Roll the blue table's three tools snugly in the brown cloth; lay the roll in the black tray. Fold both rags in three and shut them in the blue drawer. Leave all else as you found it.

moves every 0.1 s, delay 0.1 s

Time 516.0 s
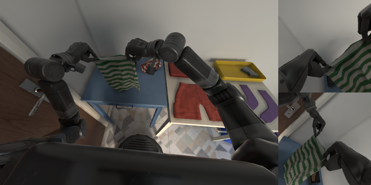C557 R490577349468585541418453534000t511542622i518550623m506545563r490543556l478541551e589584297 L443577352520580556487559420000t515462625i517448626m506455563r490457556l478458551e422622273 E505555

R503491523 L503491523
R503492524 L503492524500501501500
R503492523 L503492523
R504491523 L502492522
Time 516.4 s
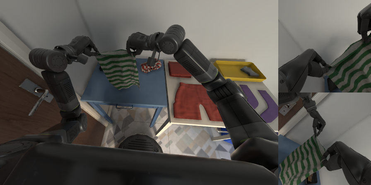C557 R491574358468586541418454534000t511542622i518550623m506545563r490543556l478541551e588581299 L444574361520581555486558420000t515461625i517448626m506455563r490457556l478458551e422618279 E505555

R503490522 L502491522e506491517
R503491522 L503491522
R503495521 L503494522
R503498521 L503497521
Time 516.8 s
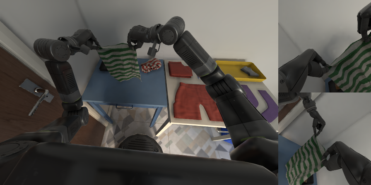C557 R492571367468586541418453534000t511542622i518550623m506545563r490543556l478541551e585577302 L445571371520581555486558420000t515461625i517448626m506455563r490457556l478458551e423614286 E505555

R503499520 L502499520
R503499521 L503499520
R502499520 L503499520
R502499520 L503499520
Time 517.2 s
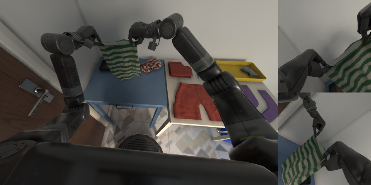C557 R493572376468586541418453534000t511542622i518550623m506545563r490543556l478541551e582575303 L446572379520581555486558420000t515461625i517448626m506455563r490457556l478458551e425611290 E505555

R503499520 L502499520
R503499520 L503499520
R503499520 L503499520
R502499518 L502499518
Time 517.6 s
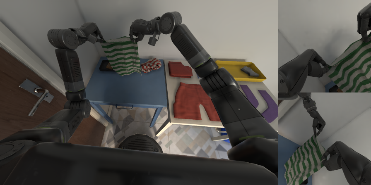C557 R493572384468586541418453534000t511542622i518550623m506545563r490543556l478541551e578573305 L447572388520581555486558420000t515461625i517448626m506455563r490457556l478458551e426608294 E505555

R502503510 L501503510
R501507501 L501507501
R501511495 L501511495
R501511494 L500510494
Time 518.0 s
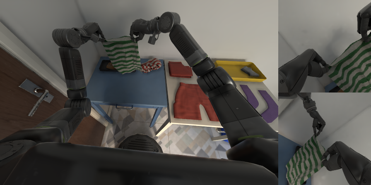C557 R494574387468585541418453534000t511542622i518550623m506545563r490543556l478541551e575572306 L447574391520581555486558420000t515461625i517448626m506455563r490457556l478458551e427607295 E505555

R500511494 L500510494
R500511494 L500511494
R500512491 L500513491499500500500
R500515488500500499500 L500515488498500500500
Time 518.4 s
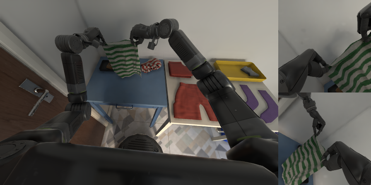C557 R493579386468585541418453534000t511542622i518550623m506545563r490543556l478541551e576576305 L447579389520581556486558420000t515461625i517448626m506455563r490457556l478458551e427611292 E505555

R500516485 L500515485498500500500
R500516485499500499500 L500515485497500501500e501511487
R500516484499500499500 L500515485497500501500
R500515485499500498500 L500515486497500501500
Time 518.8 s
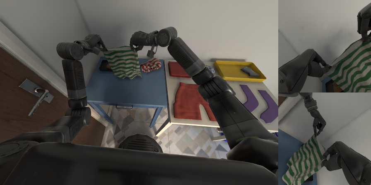C557 R493585381469586541418455534000t511542622i518550623m506545563r490543556l478541551e579580302 L446585384519583553486556418000t515461625i517448626m506455563r490457556l478458551e426615286 E505555

R500516485 L500516486497500500500
R499516485 L499516485497500500500
R499516485500500499500 L499516485497500501500
R499515485 L499515485498500501500
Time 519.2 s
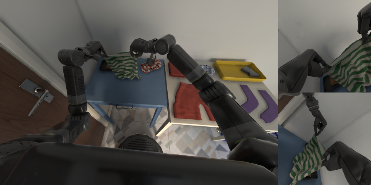C557 R493592375471587540417456535000t511542622i518550623m506545563r490543556l478541551e581585300 L446592379519585550486552416000t515462625i517448626m506455563r490457556l478458551e426618281 E505555

R499515483499500498500 L500515484498500501500
R499516481e508508493 L500515482497500500500
R499515480 L499515480497500500500
R500516480500499499500 L499515480497500500500
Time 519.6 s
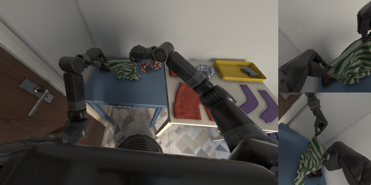C557 R492598369473588540416458535000t511543622i518550623m506545563r490543556l478541551e583589297 L445598372518586547485550414000t515462625i517448626m506455563r490457556l478458551e425622274 E505555

R499515480499499499500 L499515481497500501500
R499515481499500498500 L499515481497500501500
R499516480 L499515481497500501500
R499515480 L499515480497500500500
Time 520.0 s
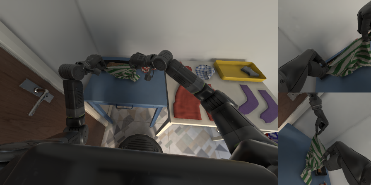C557 R491605361474589539415460535000t511543622i518550623m506545563r490543556l478541551e586593293 L445605365518588543485546412000t515462625i517448626m506455563r490457556l478458551e424625267 E505555

R499515480499500499500 L499515480497500500500
R499514480 L499515480498500501500
R499513480500500498500 L499513481498500501500e502505479
R500511480 L499510481498500501500
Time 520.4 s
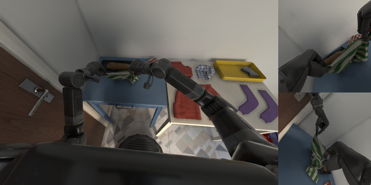C557 R491611354476589538415461536000t511543622i518550623m506545563r490543556l478541551e587597290 L444611357517590541485543411000t515462625i517448626m506455563r490457556l478458551e423627258 E505555

R499509481500500499500 L499508481497500500500
R499509480499500499500 L499508480
R499508480 L499508481497500500500
R499508481499500499500 L499509481
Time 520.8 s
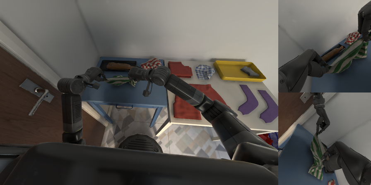C557 R490615346477590538414463536000t511543622i518550623m506545563r490543556l478541551e588601286 L443615350517591538485540410000t515462625i517448626m506455563r490457556l478458551e423629251 E505555

R499509481 L499509481497501501500
R499509481500500499500 L499509481
R499509481500500499500 L499508481498500501500
R499509481500500498500 L499508481498500500500
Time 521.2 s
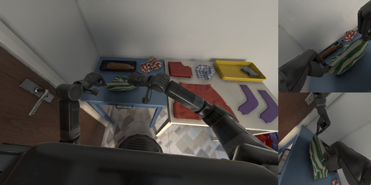C557 R490619339478590537414464536000t511543622i518550623m506545563r490543556l478541551e589605282 L443619343517592535484537409000t515462625i517448626m506455563r490457556l478458551e422629243 E505555

R499509480 L499508481497500501500
R499508482499500499500 L499508482497500501500
R500505488 L500505488
R500501495
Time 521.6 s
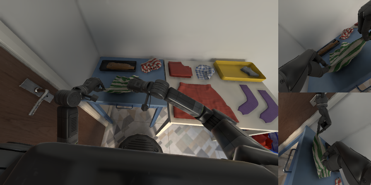C557 R489623332480591537413466536000t511543622i518550623m506545563r490543556l478541551e590608278 L442623336516593532484534407000t515462625i517448626m506455563r490457556l478458551e422629236 E505555

L501500500
hold
hold
hold
hold
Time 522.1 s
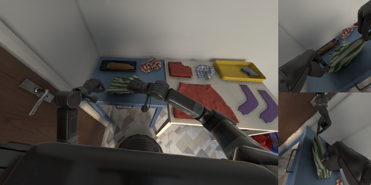C557 R489623331480591537413466536000t511543622i518550623m506545563r490543556l478541551e590609278 L442623335516594532484534407000t515462625i517448626m506455563r490457556l478458551e422629234 E505555

R501500501 L500500501
hold
hold
L501499500
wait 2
R500503498499501500500 L500503498499500499500
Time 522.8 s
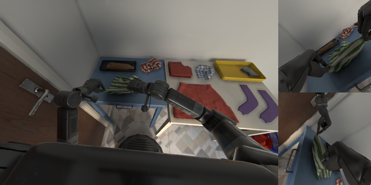C557 R489623332480591537413466536000t511543622i518550623m506545563r490543556l478541551e590609278 L442623335516594532484534407000t515462625i517448626m506455563r490457556l478458551e422629234 E505555

R500508496498503500500 L500508496
R500511495497504500500 L500511495498500498500
R500510495497504499500 L500510494e505501491
R500510495497504499500 L500510495498500498500e504500491
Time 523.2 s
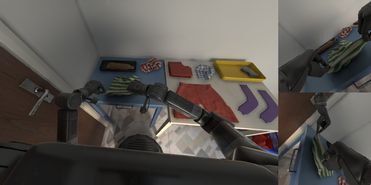C557 R489626330481592535415467541000t511543622i518550623m506545563r490543556l478541551e589611276 L442626334518594530484533407000t515462625i517448626m506455563r490457556l478458551e422629232 E505555

R499510495497504500500 L500510496498500499500e503500492
R500507500497505500500 L501507501497500500500
R500505506496506499500 L501505506497500500500
R501502511496506499500 L502503510497500500500
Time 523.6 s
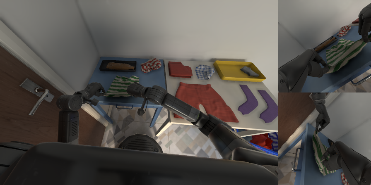C557 R489630329484593532417470547000t511543622i518550623m506545563r490543556l478541551e587613274 L442630333519594527485530406000t515462625i517448626m506455563r490457556l478458551e423629230 E505555

R501503512495506499500 L501503511497500501500
R501503511495506499500 L501502511496500501500
R501502510495506499500 L501502511496500501500
R502502511496506499500 L502502511497500501500
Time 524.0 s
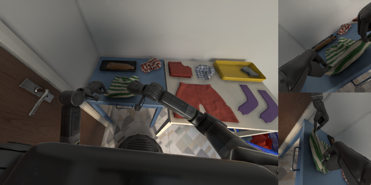C557 R489631333488596527421474555000t511543622i518550623m506545563r490543556l478541551e583614276 L442631337518596523484525405000t515462625i517448626m506455563r490457556l478458551e423630235 E505555

R501502512496506499500 L502503512497500501500
R502503513496506499500 L502502513497500500500
R502503514496506500500 L502503514497500500500
R502503514496505500500 L502503513497500501500
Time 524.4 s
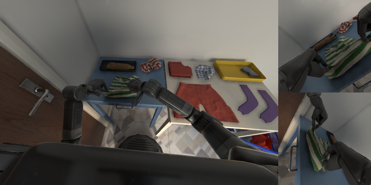C557 R490633338491597522425479563000t511543622i518550623m506545563r490543556l478541551e579613278 L443633342518597519484521404000t515462625i517448626m506455563r490457556l478458551e422630242 E505555

R502503513495505500500 L502502513497500501500
R502503513495506500500 L502502513497500501500
R502503512496506500500 L502503513497500500500i508537478
R502504512497506500500 L502504511497500501500
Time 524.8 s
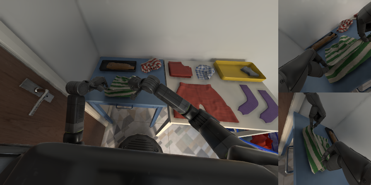C557 R490634343492598516430483570000t511543622i518550623m506545563r490543556l478541551e576613280 L443634347517598514484517403000t515462625i517449626m506455563r490457556l478458551e422629248 E505555

R502505511496506500500 L502505510
R502506511496506501500 L502506510498500501500
R502506510496506501500 L502506510498500500500
R502507510497506501500 L502506510497500500500
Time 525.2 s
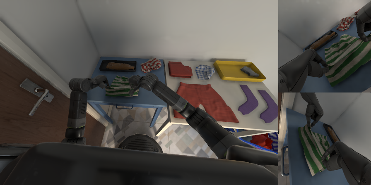C557 R491637347493599511436487576000t511543622i518550623m506545563r490543556l478541551e573612281 L444637351516598511484514402000t515462625i517449626m506455563r490457556l478458551e423628253 E505555

R502506510496506501500 L502506510497500501500
R502506510496506501500 L502506510498500501500
R502506510496506501500 L502506510498500501500
R502507508497506501500 L502506508498500500500
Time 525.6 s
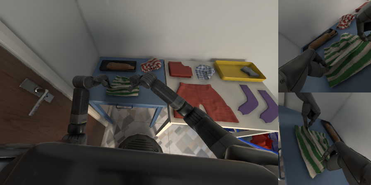C557 R491640351492600506443490581000t511543622i518550623m506545563r490543556l478541551e570612282 L444640355515599507484510402000t515462625i517449626m506455563r490457556l478458551e423628258 E505555

R502506507498506501500 L502506507498500500500
R502506505498505501500 L501506505
R502506505497505501500 L501506505499500501500
R502506505497505501500 L501506505498500501500
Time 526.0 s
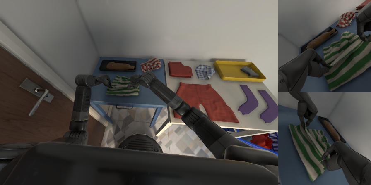C557 R491642354491600503449493586000t511543622i518550623m506545563r490543556l478541551e568612283 L445642358515599505483508402000t515462625i517449626m506455563r490457556l478458551e424627261 E505555

R502506505498505501500 L501505505
R502503504499503501500 L501503504
R501501501
hold
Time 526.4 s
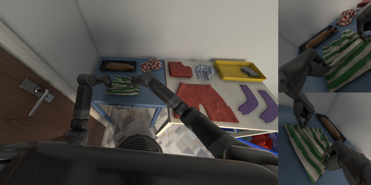C557 R492645356490600501454495588000t511543622i518550623m506545563r490543556l478541551e566613283 L445645359515599503483506402000t515462625i517449626m506455563r490457556l478458551e425627262 E505555

hold
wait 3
L501498498
R502498499
hold
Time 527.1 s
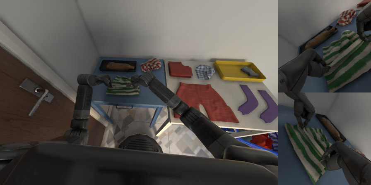C557 R492645356490600501454495588000t511543622i518550623m506545563r490543556l478541551e566612283 L445645359515599503483506402000t515462625i517449626m506455563r490457556l478458551e425627262 E505555

hold
R501499499
hold
R501499497 L500499498
R501499494 L500498495
R501499491 L500498492
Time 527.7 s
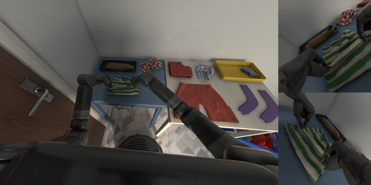C557 R492644355490600501454495588000t511543622i518550623m506545563r490543556l478541551e566613282 L445645359515599503483506402000t515462625i517449626m506455563r490457556l478458551e425627262 E505555

R501499489 L501498490
R500498489 L501499490
R500499490 L500499490
R500499490 L500499491
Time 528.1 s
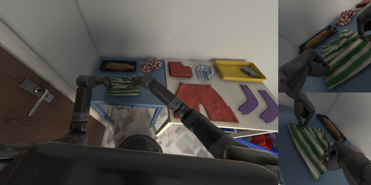C557 R492644352490600501454495588000t511543622i518550623m506545563r490543556l478541551e567614281 L445644356515599503483506402000t515462625i517449626m506455563r490457556l478458551e424627259 E505555

R501499490 L500499491
R501498490 L500499491
R501499490 L500498491
R501499491 L501498492
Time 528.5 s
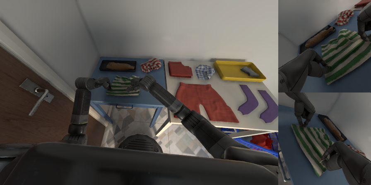C557 R492644348490600501454495588000t511543622i518550623m506545563r490543556l478541551e568615279 L444644353515599503483506402000t515462625i517449626m506455563r490457556l478458551e424628256 E505555

hold
hold
hold
hold
hold
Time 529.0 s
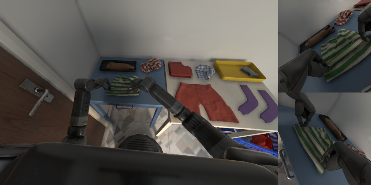C557 R492644346490600501454495588000t511543622i518550623m506545563r490543556l478541551e569616278 L445644351515599503483506402000t515462625i517449626m506455563r490457556l478458551e423628255 E505555

R500493499500499500500 L500493499e503500502
R500488498501498500500 L500488497
R500483497 L499484496
R501485496501498499500 L499485496500500500500
R500483497501498499500 L499483497
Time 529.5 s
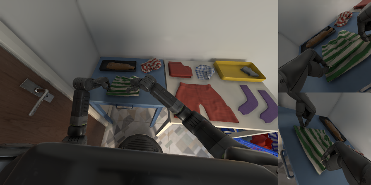C557 R491641346491600502452494587000t511543622i518550623m506545563r490543556l478541551e569615279 L444641350515599503483506402000t515462625i517449626m506455563r490457556l478458551e424628255 E505555

R500484496502498499500e504495507 L500484496501500500500
R499484493503498500500e505497504 L500484492502500500500
R500485487503497500500 L499485487503500499500
R500485484503496501500 L499485484503500499500
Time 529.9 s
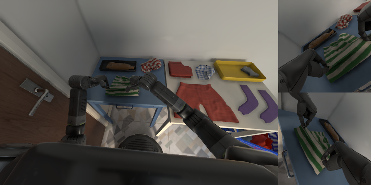C557 R491635344492600504450492586000t511543622i518550623m506545563r490543556l478541551e571613281 L444635348515599505483507402000t515462625i517449626m506455563r490457556l478458551e423628256 E505555

R500485483504496501500 L499485483503500500500
R500485484504497500500 L500485484503500500500
R500486485504497500500 L500486485503500500500
R499491485503497501500 L500492485503500499500
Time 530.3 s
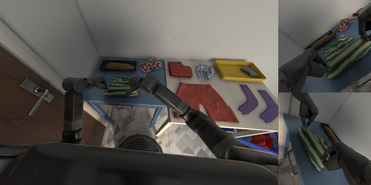C557 R491629338491599509446488583000t511543622i518550623m506545563r490543556l478541551e573614279 L443629343516598509484512402000t515462625i517449626m506455563r490457556l478458551e421628252 E505555

R500498484503497501500 L499497484503500499500
R500501484504497501500 L500501484503500499500
R500502483504497501500 L499502484504500500500
R500502484504497501500 L500502485504501500500
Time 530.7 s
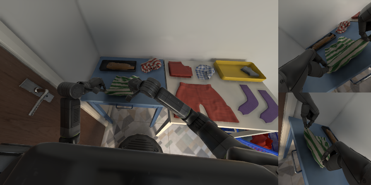C557 R490627332489599513442483580000t511543622i518550623m506545563r490543556l478541551e575616276 L443627337517598514484516403000t515462625i517449626m506455563r490457556l478458551e421629244 E505555

R500503485503497500500 L500502485503501500500
R500505487503496500500 L500505486502500499500
R499508488502496500500 L499508488
R500510488502497500500 L499510489502500500500
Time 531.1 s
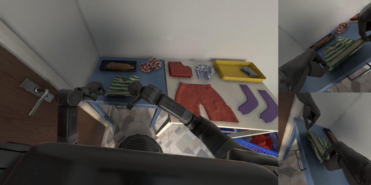C557 R490629327488598517439479576000t511543622i518550623m506545563r490543556l478541551e577618273 L442629331517597518483521404000t515462625i517449626m506455563r490457556l478458551e421629235 E505555

R500510489502497500500 L499509489502500500500
R500510489503497500500 L500509488502500500500
R500509490503497500500 L500509489
R500505493 L501506494501500500500
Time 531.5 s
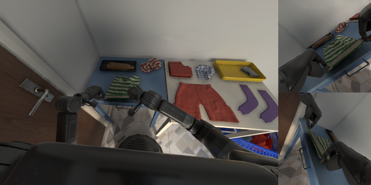C557 R489633323488597520436477573000t511543622i518550623m506545563r490543556l478541551e580619269 L442633327518596520484523404000t515462625i517449626m506455563r490457556l478458551e422629226 E505555

hold
R501500501
R501500501
hold
